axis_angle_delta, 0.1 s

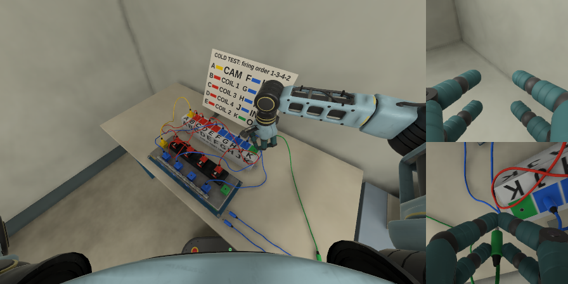R 457 -204 1020, -2 -16 -99, 92 38 -8, 0, tips 19 -4 130, 19 6 130, -19 12 130, -19 -13 131. L 498 410 1521, 65 -13 75, 61 -49 -62, 30, tips 19 23 131, 19 -24 131, -19 -24 131, -19 23 131. Base. Head -2 52. Camera 129 -2 1469, 61 -2 -79, -4 -100 0

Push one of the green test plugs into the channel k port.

right position: 3.1 1.2 -0.7; rotation: -0.62 -0.74 -0.24 8.0; thumb: 0.0 0.9 -0.5; index: 0.0 -1.6 -0.9; middle: 0.0 -1.6 -0.8; ring: 0.0 1.7 -0.8
left position: 0.0 0.0 0.0; rotation: 0.88 -0.25 -0.41 0.1; gripper: 3.1; thumb: 0.0 0.1 0.0; index: 0.0 0.0 0.0; middle: 0.0 0.0 0.0; ring: 0.0 0.0 0.0
base: 0.0 0.0 0.0
head: 0.1 0.0
